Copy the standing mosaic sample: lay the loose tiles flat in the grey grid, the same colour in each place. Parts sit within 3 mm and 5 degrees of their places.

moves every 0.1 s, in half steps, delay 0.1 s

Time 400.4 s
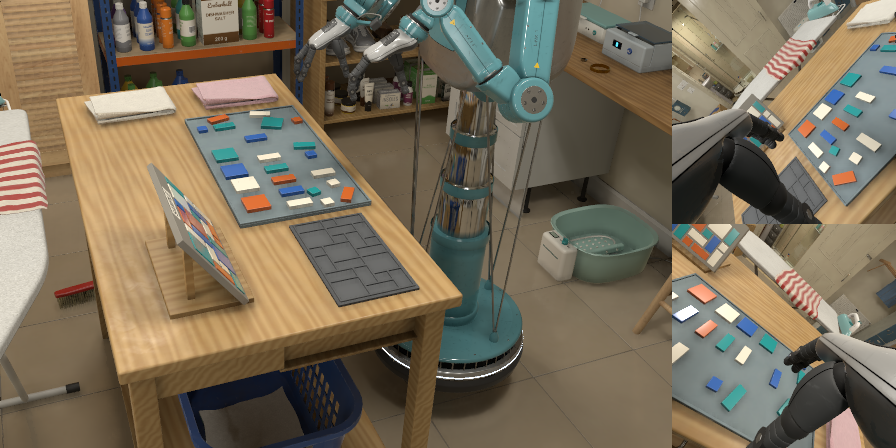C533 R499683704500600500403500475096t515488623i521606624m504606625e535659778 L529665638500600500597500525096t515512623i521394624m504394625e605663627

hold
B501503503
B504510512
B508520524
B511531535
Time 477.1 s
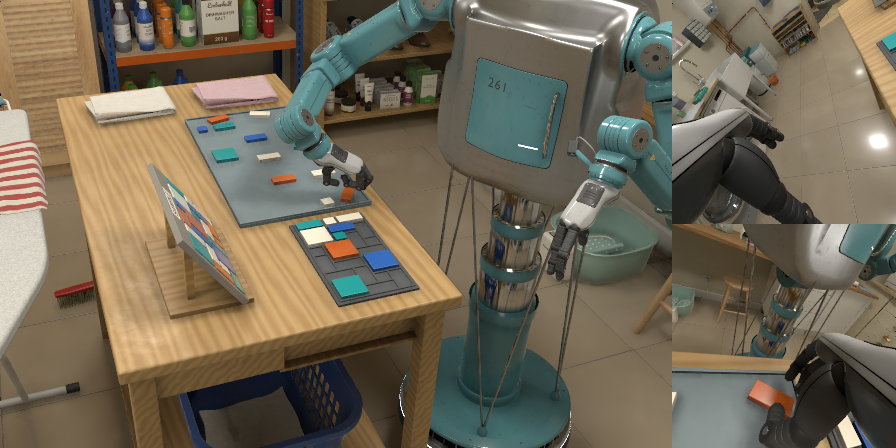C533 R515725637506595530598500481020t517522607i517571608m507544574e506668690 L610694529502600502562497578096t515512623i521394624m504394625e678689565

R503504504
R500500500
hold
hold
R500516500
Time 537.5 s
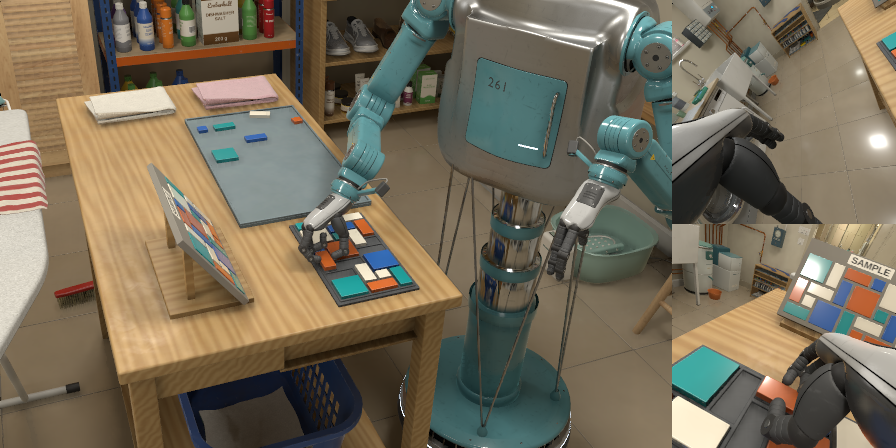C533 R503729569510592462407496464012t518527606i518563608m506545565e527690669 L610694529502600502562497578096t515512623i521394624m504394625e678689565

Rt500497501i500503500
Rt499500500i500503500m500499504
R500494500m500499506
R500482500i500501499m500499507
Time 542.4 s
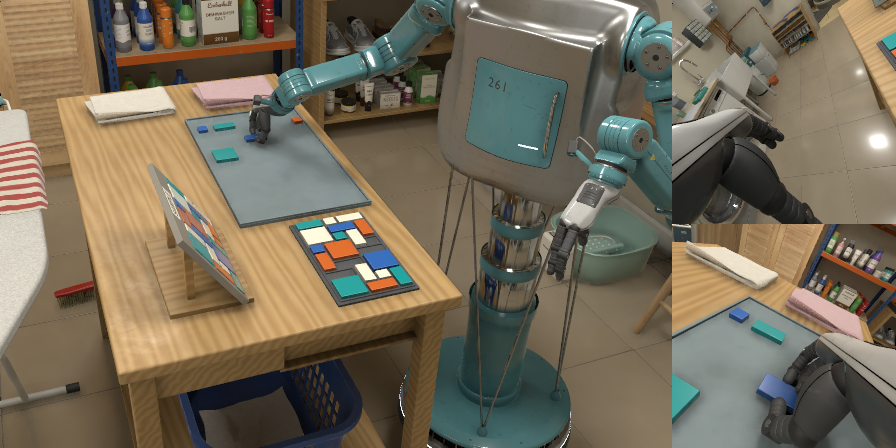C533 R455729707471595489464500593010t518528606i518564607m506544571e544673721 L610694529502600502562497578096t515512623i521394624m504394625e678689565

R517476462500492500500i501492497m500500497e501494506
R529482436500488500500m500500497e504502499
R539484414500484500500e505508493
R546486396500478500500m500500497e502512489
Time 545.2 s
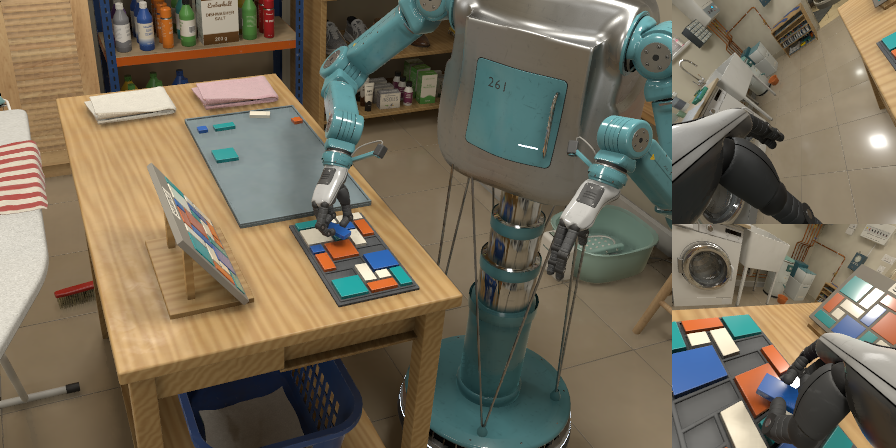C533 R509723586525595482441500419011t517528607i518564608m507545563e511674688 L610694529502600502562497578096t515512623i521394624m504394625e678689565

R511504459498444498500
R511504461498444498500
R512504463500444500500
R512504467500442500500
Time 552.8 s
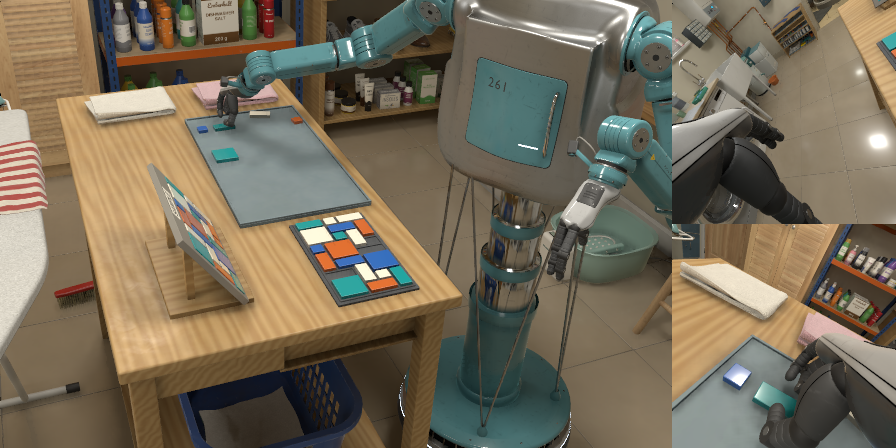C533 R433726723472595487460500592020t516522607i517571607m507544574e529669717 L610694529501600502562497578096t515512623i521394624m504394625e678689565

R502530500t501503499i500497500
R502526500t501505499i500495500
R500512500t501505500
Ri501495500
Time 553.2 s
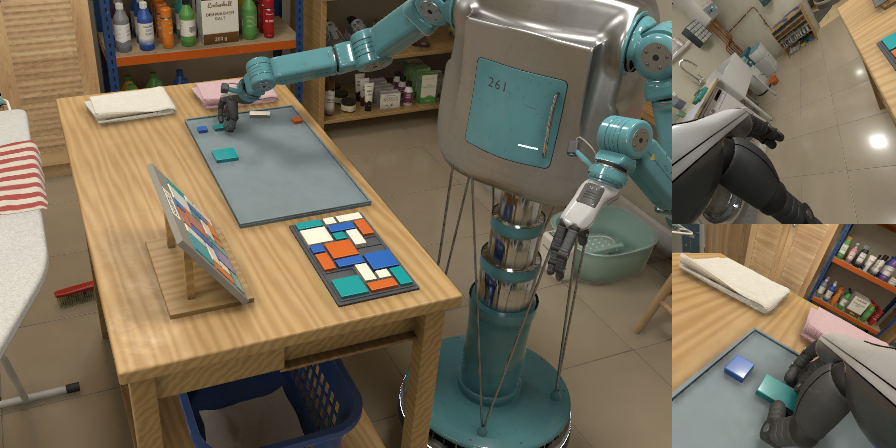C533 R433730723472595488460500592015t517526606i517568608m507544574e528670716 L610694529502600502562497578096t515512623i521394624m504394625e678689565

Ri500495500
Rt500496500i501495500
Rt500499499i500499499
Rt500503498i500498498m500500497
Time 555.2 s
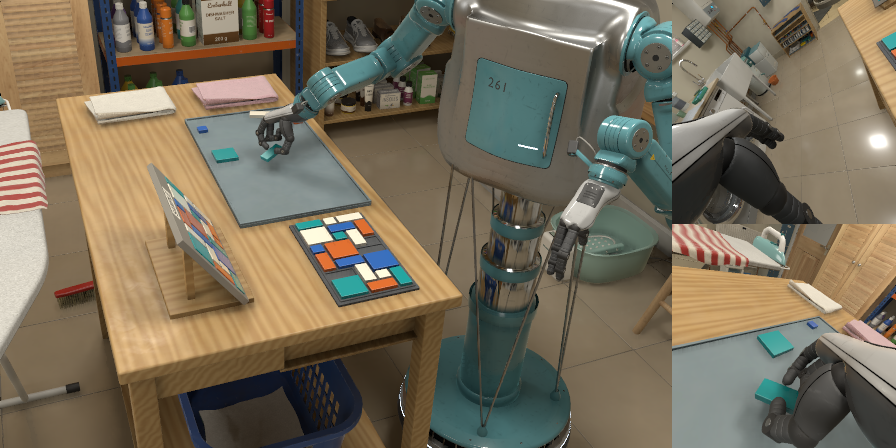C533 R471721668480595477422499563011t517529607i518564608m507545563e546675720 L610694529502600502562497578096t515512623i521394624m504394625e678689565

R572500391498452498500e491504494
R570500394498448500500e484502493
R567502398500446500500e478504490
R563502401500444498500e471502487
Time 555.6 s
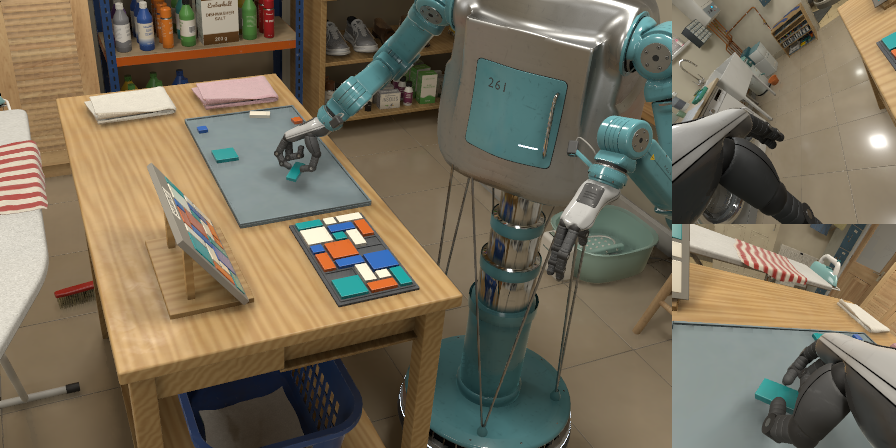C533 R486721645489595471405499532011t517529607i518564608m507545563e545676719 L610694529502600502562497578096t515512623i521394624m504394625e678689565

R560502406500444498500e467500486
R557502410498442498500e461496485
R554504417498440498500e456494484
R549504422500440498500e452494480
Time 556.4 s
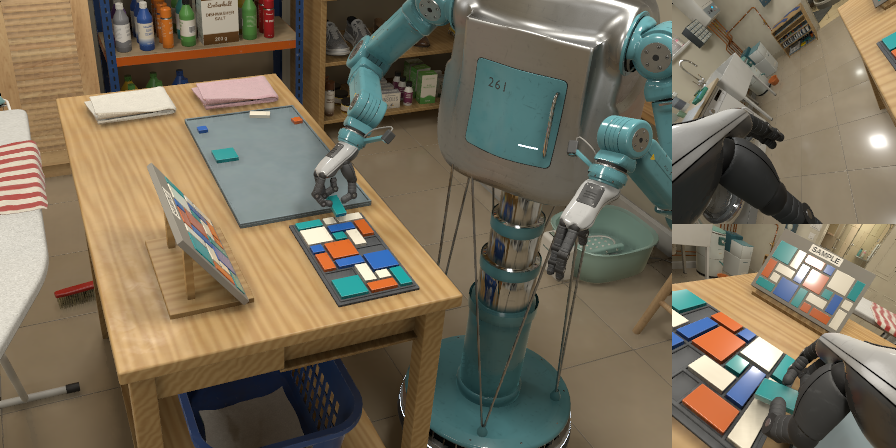C533 R509722610515595473413500450011t518529607i518564608m507545563e528675710 L610694529502600502562497578096t515512623i521394624m504394625e678689565

R531504446500440500500
R529504448500440500500
R527504450500440498500
R524504455500440498500
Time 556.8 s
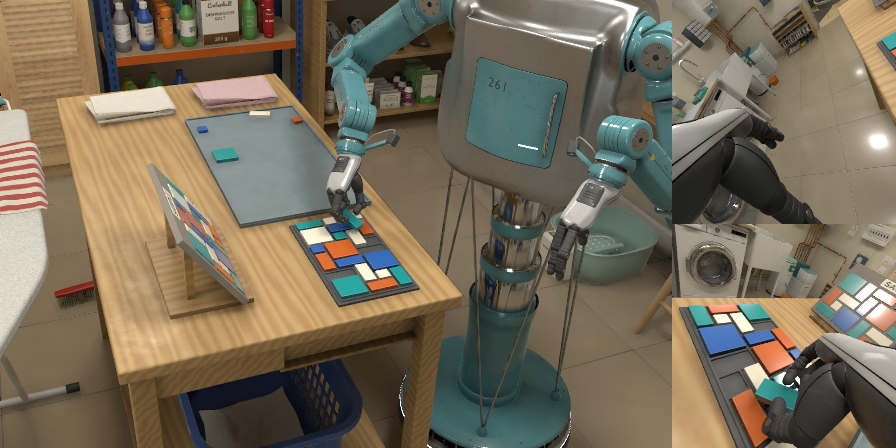C533 R517723599525595483442500418011t518529607i518564608m507545563e516672702 L610694529502600502562497578096t515512623i521394624m504394625e678689565

R523504457498440498500
R521504460498442498500
R519504460500442500500
R517506462500440500500
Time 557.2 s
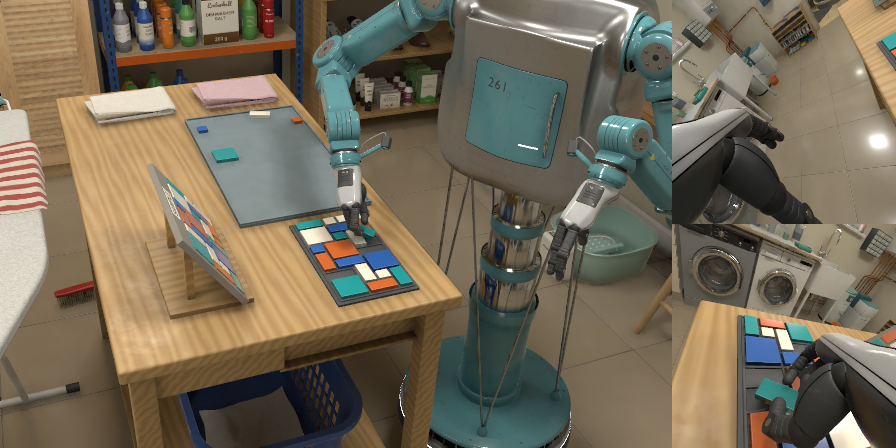C533 R523724591530595495482500402011t518529607i518564608m507545563e507669691 L610694529502600502562497578096t515512623i521394624m504394625e678689565

R516506467500442498500
R515506473498448498500
R514504477498456500500
R511506484500466500500
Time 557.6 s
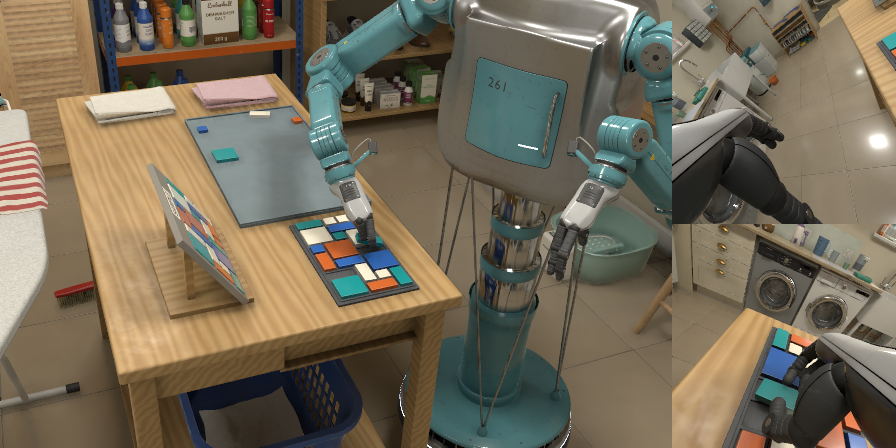C533 R526726585530595507522500402011t518529607i518564608m507545563e503669677 L610694529502600502562497578096t515512623i521394624m504394625e678689565

R506508489500476500500
R503506493500486500500
hold
hold
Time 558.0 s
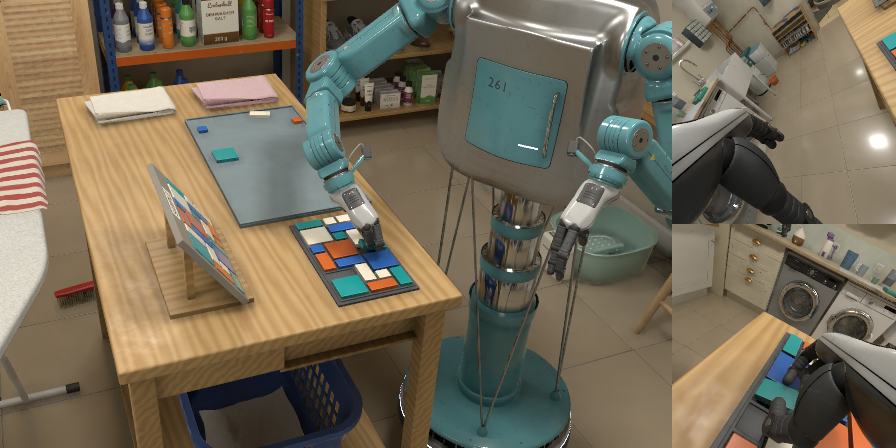C533 R528727583529595511537500407011t518529607i518564608m507545563e504671670 L610694529502600502562497578096t515512623i521394624m504394625e678689565

hold
R498502500501500494500
R498504500503500483500
R498506498506498475500
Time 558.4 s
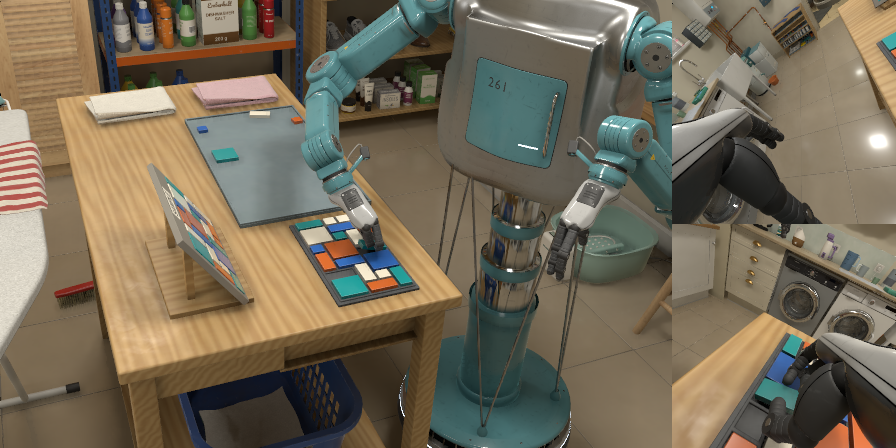C533 R528727583532594512537499407011t518529607i518564608m507545563e504671669 L610694529501600502562497578096t515512623i521394624m504394625e678689565

R496508499507498470500
R495506497506498475500
R498504498505498481500
R500504500
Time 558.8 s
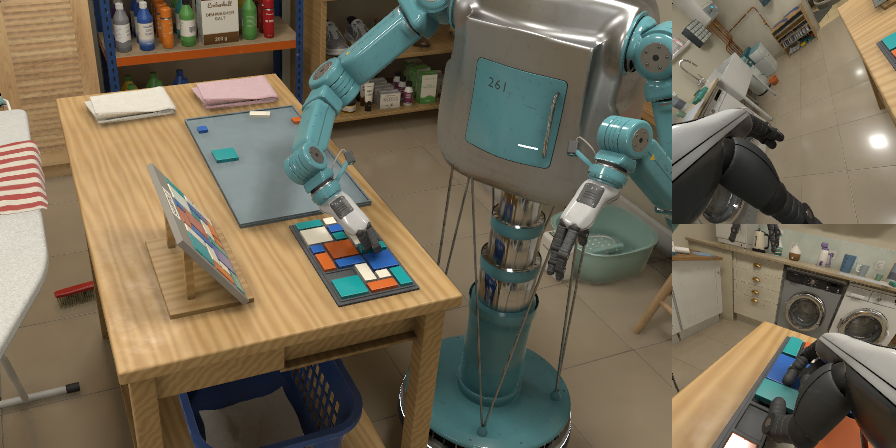C533 R527728583549586516538496407011t518529607i518564608m507545563e506673665 L610694529502600502562497578096t515512623i521394624m504394625e678689565

R502504500501500496500t500504498i501494497
R500504500t500501499i500498499
R500504500t500499500i500501500
Rt500498500
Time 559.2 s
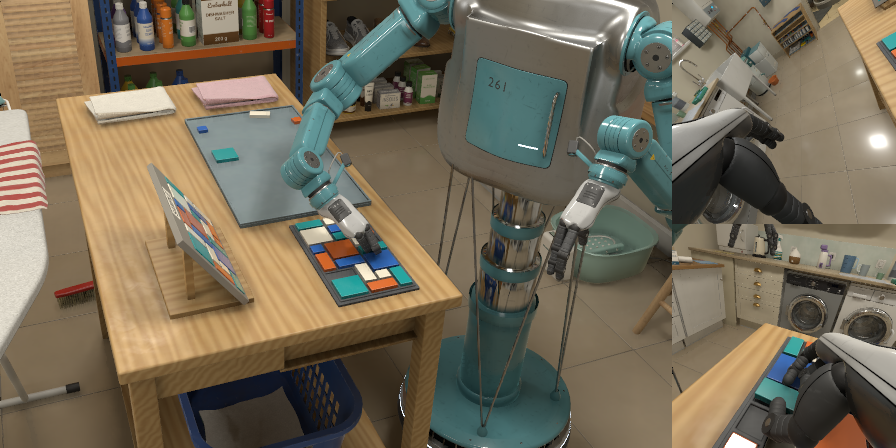C533 R528729583552584517538495408011t518528607i518564608m507545563e507674663 L610694529502600502562497578096t515512623i521394624m504394625e678689565

Rt500497500i500503500
Rm500500501
R500498500t499500500m500499504
R500488500t500501500m500498507
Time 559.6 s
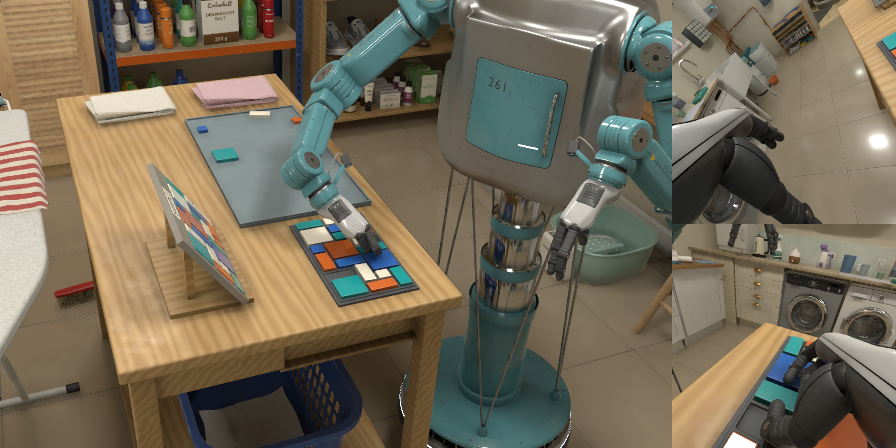C533 R528729583552584517538495407015t518526607i518567608m507545563e507674663 L610694529502600502562497578096t515512623i521394624m504394625e678689565

R498478500500502502500t499498500i499503500m500499507
R496480503500510502500t499497500i499504500m500500506
R495488507502520500500t500497500m500500504
R490494514504532499500m500500503
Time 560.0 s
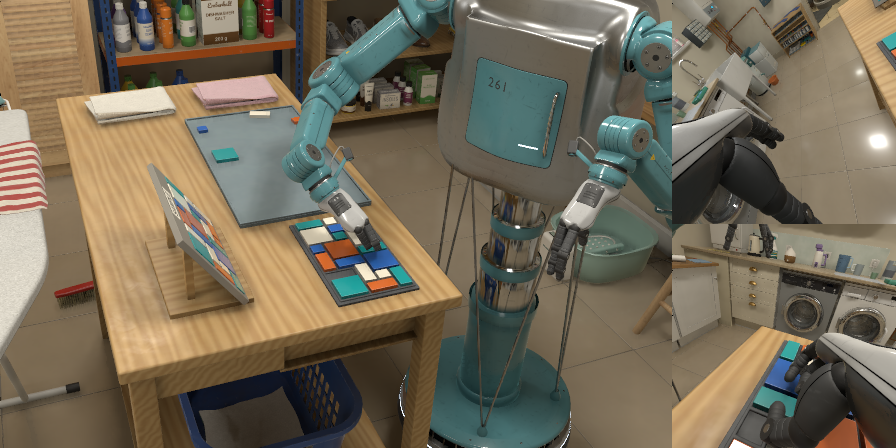C533 R527726583552584515533496406018t517524607i517570608m507543572e505673665 L610694529501600502562497578096t515512623i521394624m504394625e678689565

R487494517506542499500
R485494519506550499500
R484494521506556501500
R480496524508558501500
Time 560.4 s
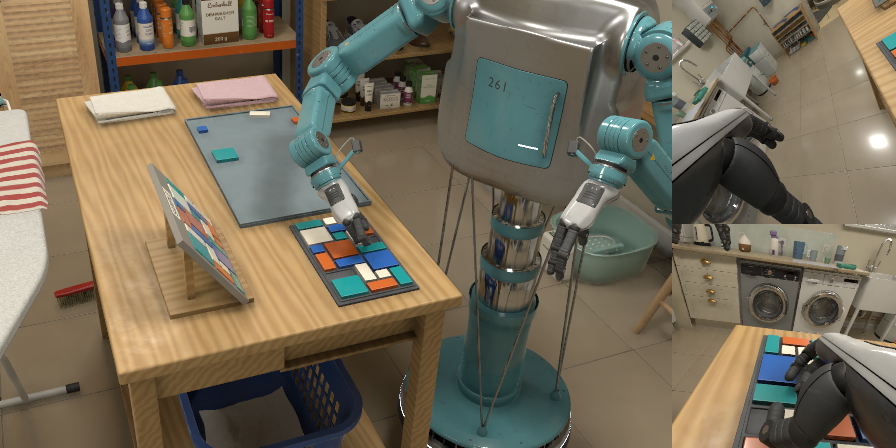C533 R524724586555584501501500400019t517523607i517571608m507543574e505671677 L610694529501600502562497578096t515512623i521394624m504394625e678689565

R478496526508556499500
R479496528506556499500
R479496528506558501500
R479496530508558501500
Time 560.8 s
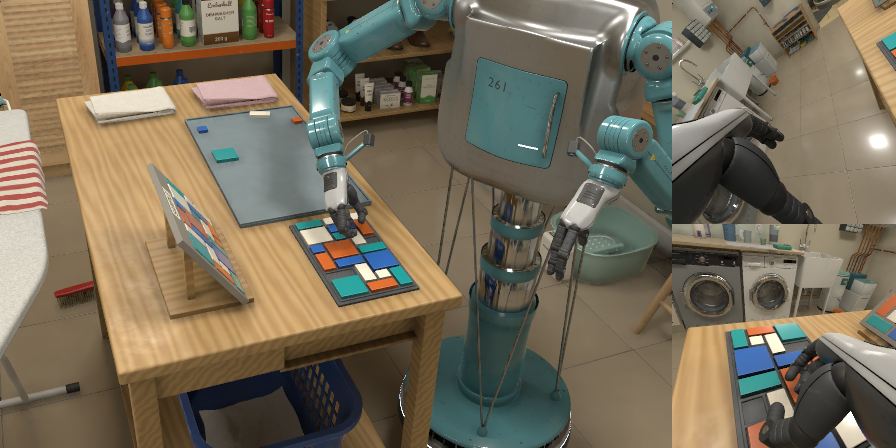C533 R520724591551584483461505408019t517523607i517571608m507543574e505666691 L610694529501600502562497578096t515512623i521394624m504394625e678689565

R476498533508556499500
R472498534508556499500
R470498536508558501500
R469496540508560501500
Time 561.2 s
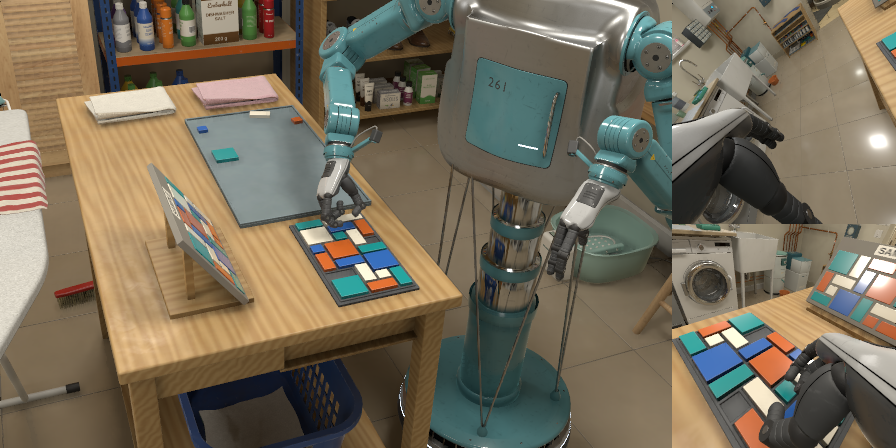C533 R514723598542585469428510432019t517523607i517571608m507543574e511667701 L610694529501600502562497578096t515512623i521394624m504394625e678689565

R469496542508558501500
R466498547508558501500
R464500549508558501500
R463500554508558501500
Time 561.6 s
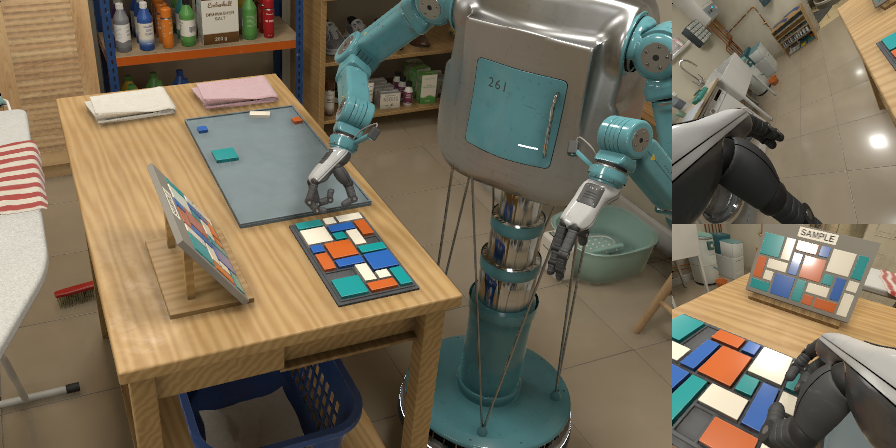C533 R507722607526587459406513468019t517523607i517571608m507543574e520672707 L610694529501600502562497578096t515512623i521394624m504394625e678689565

R461498556510558500500
R460498560510558500500
R459500564508556501500
R456500571508556501500e523510504
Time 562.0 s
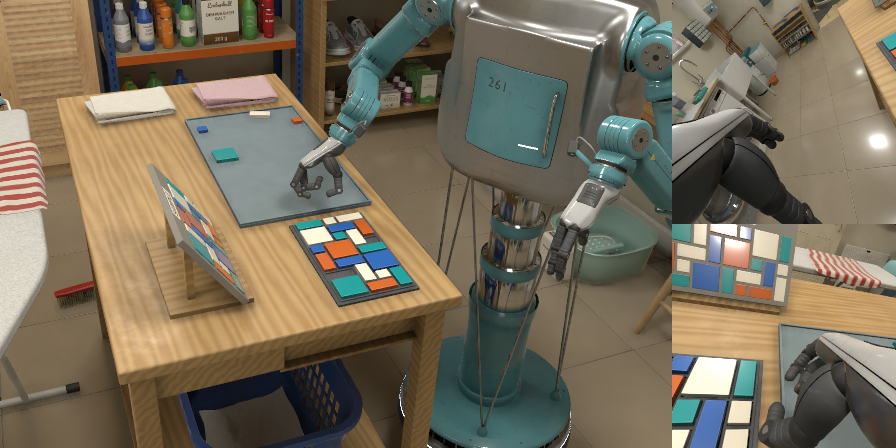C533 R497721619508590457401513510019t517523607i517571608m507543574e529676710 L610694529501600502562497578096t515512623i521394624m504394625e678689565

R453500576510556500500
R452500582510556498500
R449500589510556498500
R448502595510556500500e514500508
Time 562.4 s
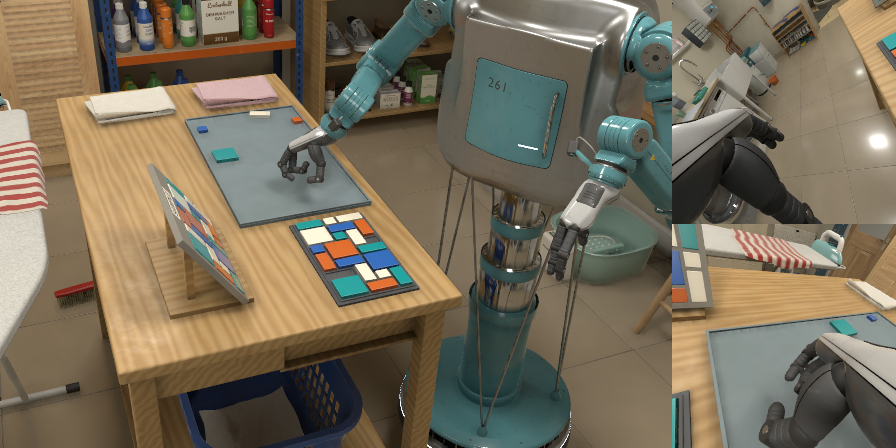C533 R485720638489592463416511553019t517523607i517571608m507543574e535678712 L610694529501600502562497578096t515512623i521394624m504394625e678689565

R447502601508554501500e510496510
R448502607508550499500e513494516
R451504613508546499500e513492516
R454504616508544499500e513490518
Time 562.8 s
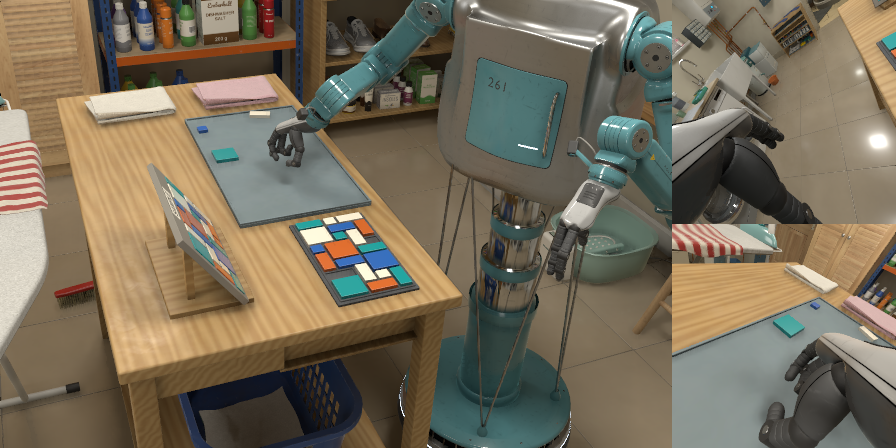C533 R475720658478594473438508578019t517523607i517571608m507543574e537677714 L610694529501600502562497578096t515512623i521394624m504394625e678689565

R456504618506540499500e511488518
R459504619506538499500e512486520
R461504621506534501500e511486518
R465504622506530501500e511486518
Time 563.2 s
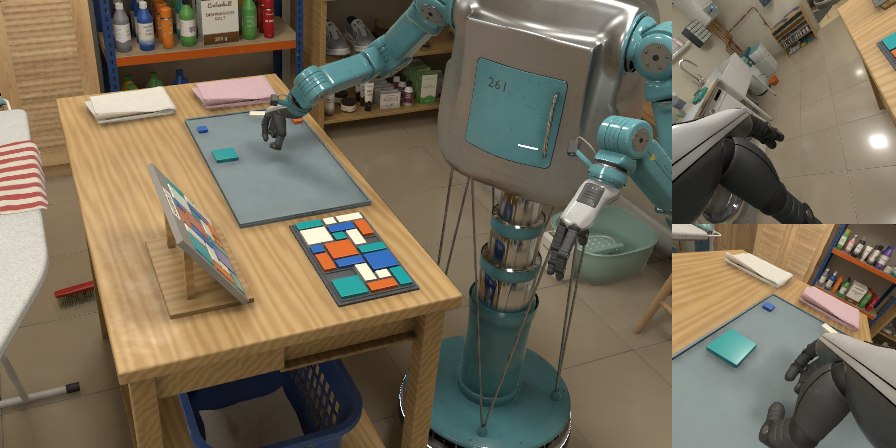C533 R465721683473595484463505593019t517523607i517571608m507543574e540674718 L610693529501600502562497578096t515512623i521394624m504394625e678689565

R470506623504528501500e511486518
R474506623504526501500e510484519
R476506624504522499500
R480508626504520499500
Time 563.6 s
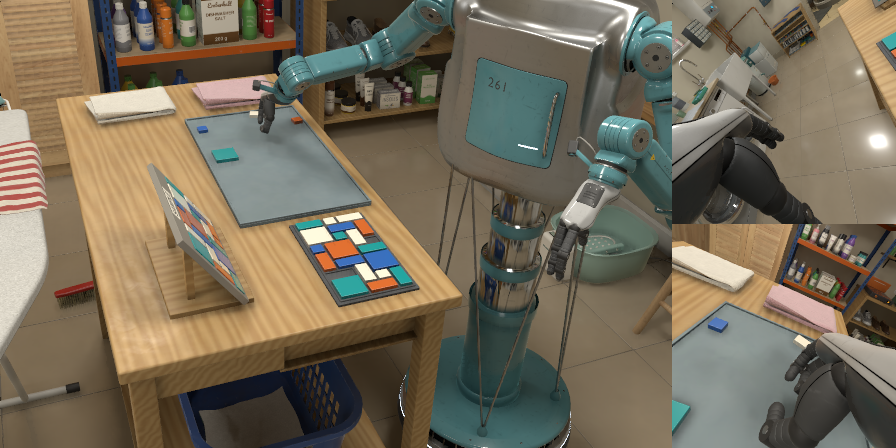C533 R459722710470595492482503598019t517523607i517571608m507543574e542671722 L610694529501600502562497578096t515512623i521394624m504394625e678689565

R484510625504518501500
R488510612504514501500e502486512
R491510595502512502500e498484511
R495514570502508500500
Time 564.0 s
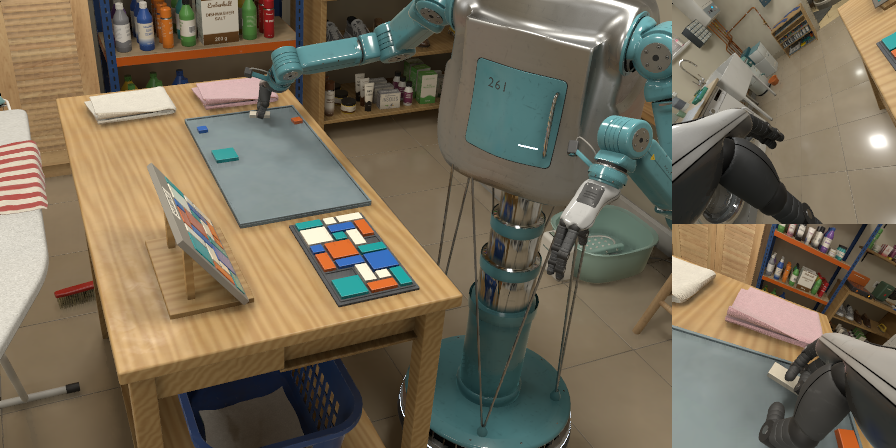C533 R456724735469595497493501600019t517523607i517571608m507543574e543668725 L610694529501600502562497578096t515512623i521394624m504394625e678689565

R499514549502506500500
R498510525
hold
hold
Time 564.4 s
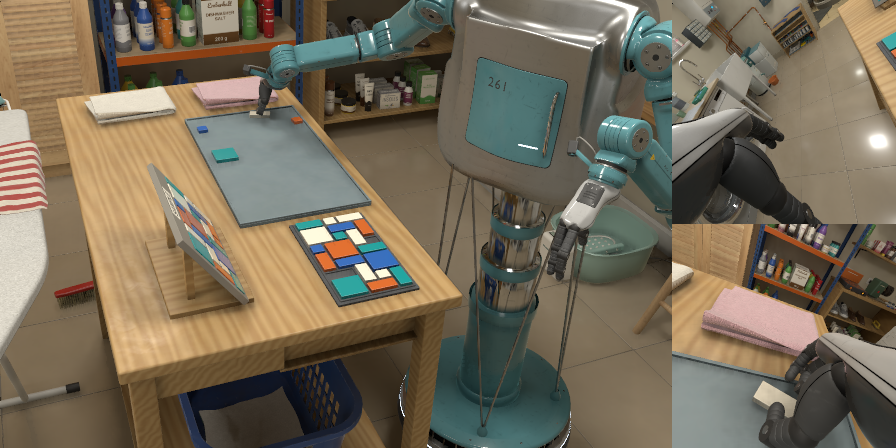C533 R455726744469595499497500600019t517523607i517571608m507543574e542667726 L610694529501600502562497578096t515512623i521394624m504394625e678689565

hold
R502516498
R502528498t500503500i500497500
R500524500t501505500i501494500
R500510500
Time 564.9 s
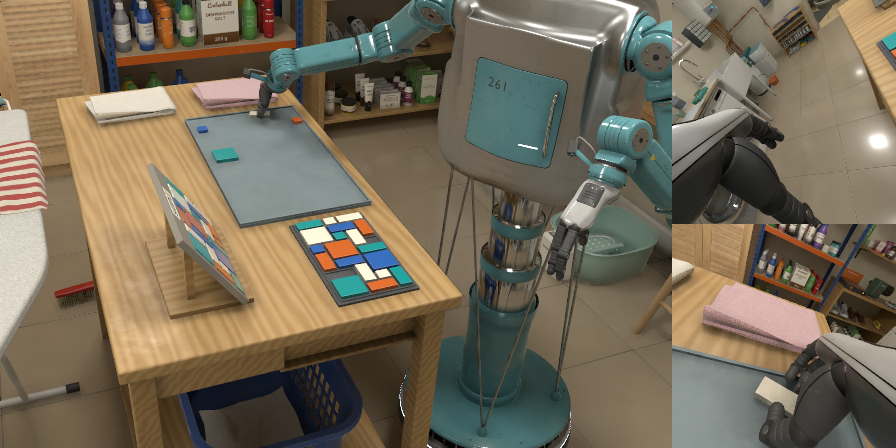C533 R455729744470595499497500600018t517523607i517570608m507543574e542668725 L610694529502600502562497578096t515512623i521394624m504394625e678689565

Rt500503500i501494500
R500500500i501494500
Rt499498499i500499499
Rt500501499i500498498m500500499
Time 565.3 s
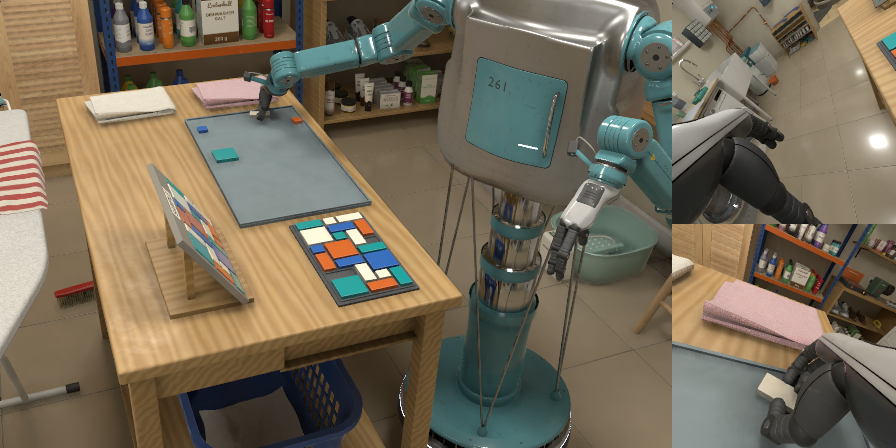C533 R455731744469595499497500600011t518527607i518564609m507543574e542668724 L610694529501600502562497578096t515512623i521394624m504394625e678689565

Rt500504498i500496497m500500497
R500498500t501505498i501495498
R500486500t500505498i501493498m500500497
R501472496t500506497i501492497m500500497
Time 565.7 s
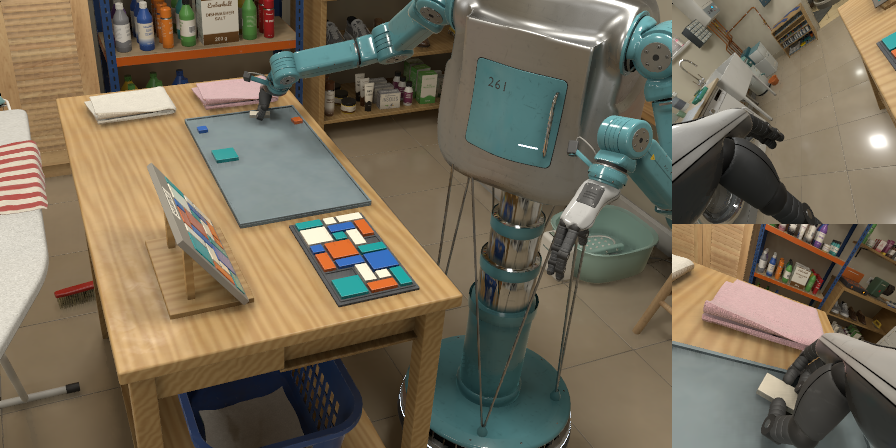C533 R455730744469595499497500600011t518528606i518564608m507543571e542668724 L610694529502600502562497578096t515512623i521394624m504394625e678689565

R507470480500496500500t500506498m500500497
R513476461500494500500m500500497e516494509
R520484433500490500500e520500507
R526486410500486500500t500506497m500500497e523508502
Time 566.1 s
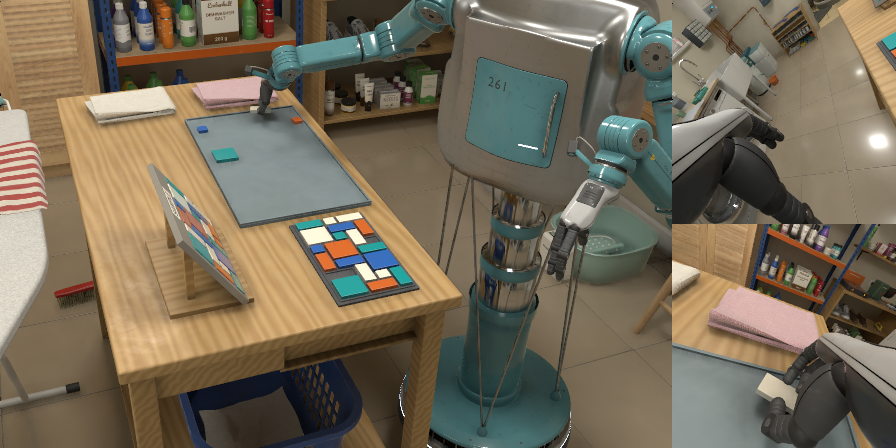C533 R457725739469595499495500600010t518528607i518564608m507544568e544667726 L610694529502600502562497578096t515512623i521394624m504394625e678689565

R533488392500482500500e522512498
R538490383500478500500m500500497e517512495
R539494379498476500500e511512492
R537494377498474498500e502514487
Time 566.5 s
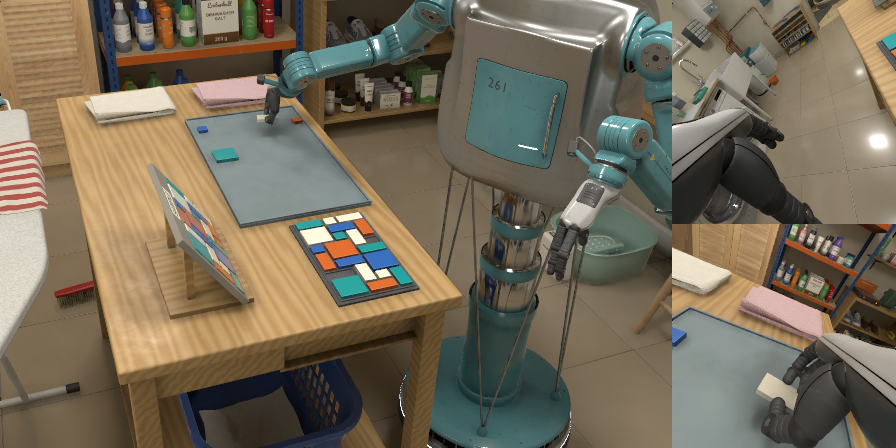C533 R463722718469595495482499598010t518528607i518564608m507544565e549669726 L610694529502600502562497578096t515512623i521394624m504394625e678689565

R537496377500474498500m500501499e493514485
R537496377500472500500e487514484
R537496377498468500500e483514483
R537498377498466498500e478518478
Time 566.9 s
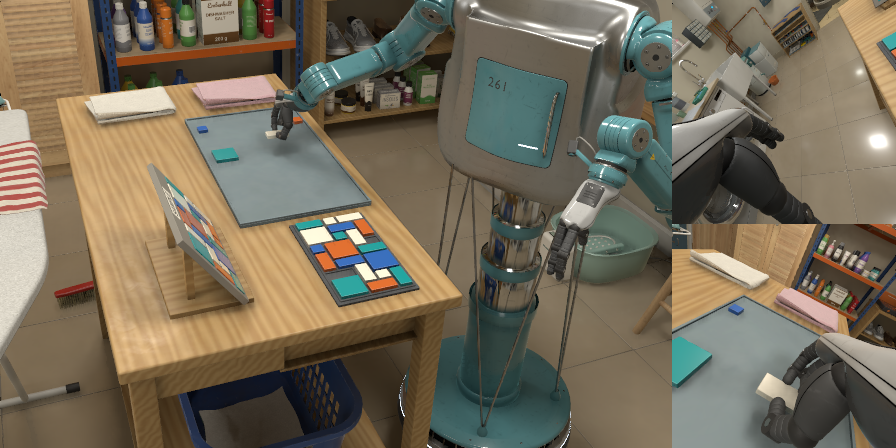C533 R472721689471595489461499592011t518528607i518564608m507544563e547673722 L610694529502600502562497578096t515512623i521394624m504394625e678689565

R537498377500462498500e473518474
R535498378500460500500e468518469
R535500380498458500500e468518467
R535500382498456498500e467518463
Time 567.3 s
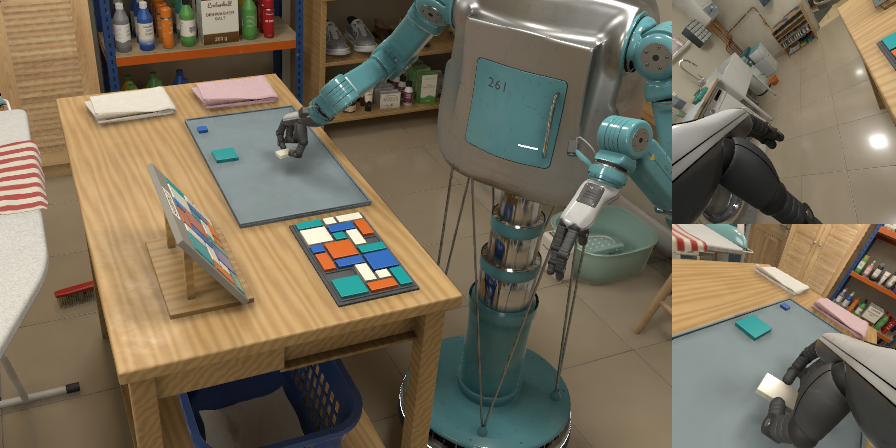C533 R479721666475595482441499580011t518528607i518564608m507545563e542676718 L610694529502600502562497578096t515512623i521394624m504394625e678689565

R536500384500454498500e467518461
R534500386500450498500
R532502388498448498500
R529502391498446500500
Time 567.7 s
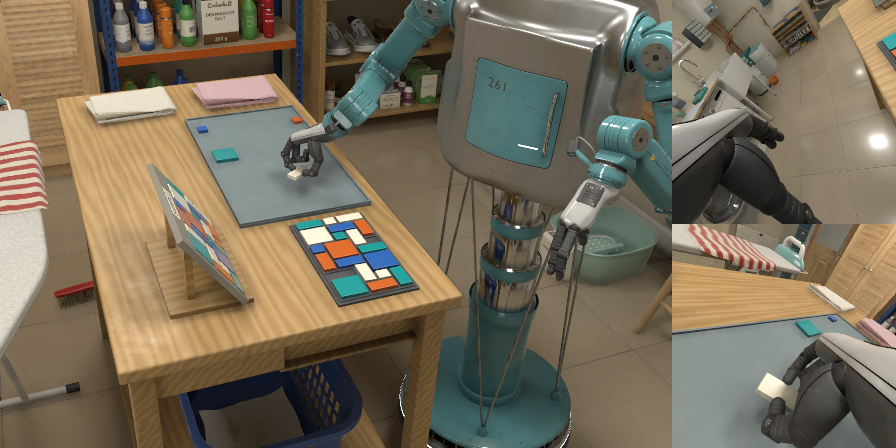C533 R487721641482595475417499557011t518528607i518564608m507545563e535680709 L610694529502600502562497578096t515512623i521394624m504394625e678689565

R528502397500444500500e467506463
R527504402500444498500e466500468
R526504408498444498500e466498470
R525504412498442498500
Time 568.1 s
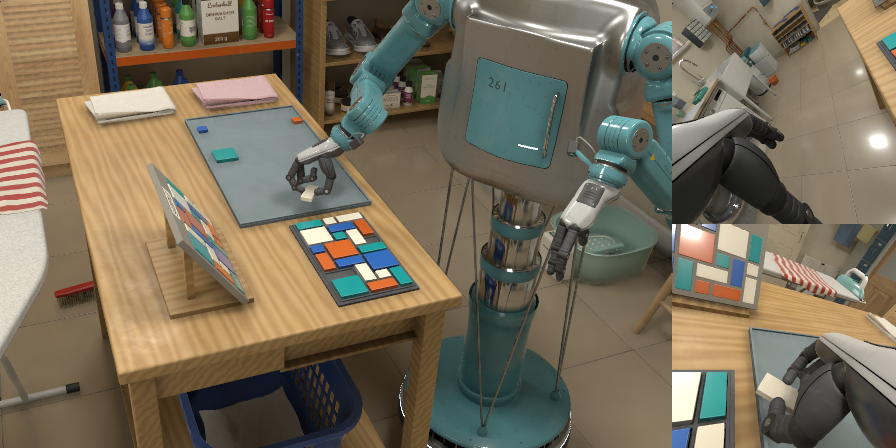C533 R494721619493595471402499520011t518528607i518564608m507545563e529682701 L610694529502600502562497578096t515512623i521394624m504394625e678689565

R521502417498442498500
R518502421500442500500
R519504427500442500500
R518504430498442498500
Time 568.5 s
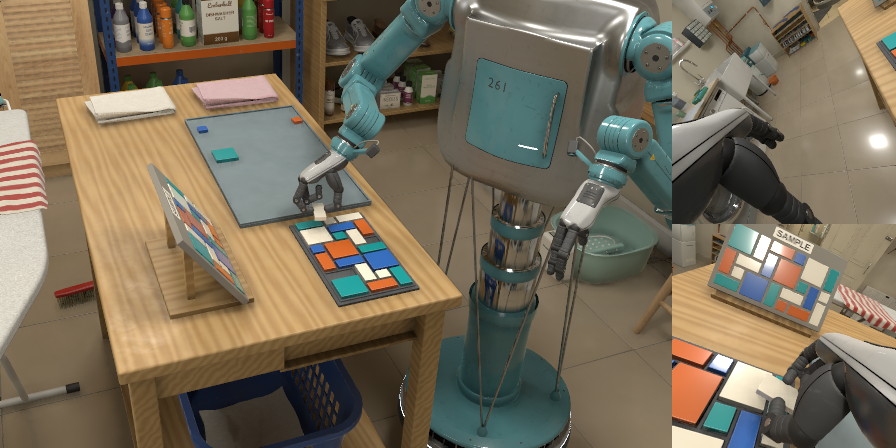C533 R499722601506595471402500479011t518528607i518564608m507545563e522681694 L610694529502600502562497578096t515512623i521394624m504394625e678689565

R516504434498444498500
R515504438500444498500
R514504441500442498500e457474463
R512504443498442498500e456470461
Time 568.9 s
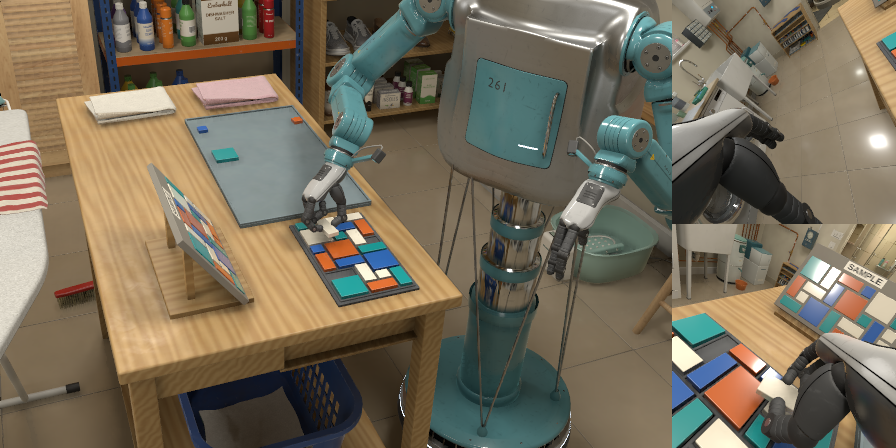C533 R504723587518595476419500441011t518528607i518564608m507545563e515678687 L610694529502600502562497578096t515512623i521394624m504394625e678689565

R509502448498442498500e461472456
R511502451498444498500e467476451
R510502453498444498500
R510504453500444498500
